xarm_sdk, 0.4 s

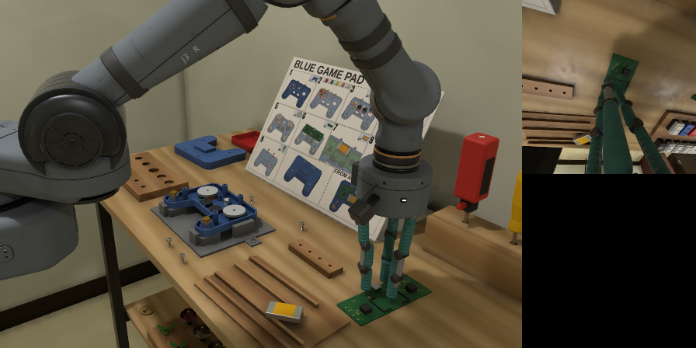R 574 -184 25, 1 0 -100, 92 -40 0, 31. Base. Camera 135 -668 486, 39 82 -41, 90 -43 0
arm.set_servo_cartesian([574.5, -183.8, 25.4, 179.8, -0.3, 66.2])
arm.set_gripper_position(203)
base.move(0.0, 0.0, 0.0)

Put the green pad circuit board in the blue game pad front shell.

arm.set_servo_cartesian([574.9, -183.7, 15.6, 179.8, -0.3, 65.7])
arm.set_gripper_position(59)
base.move(0.0, -0.2, 0.0)
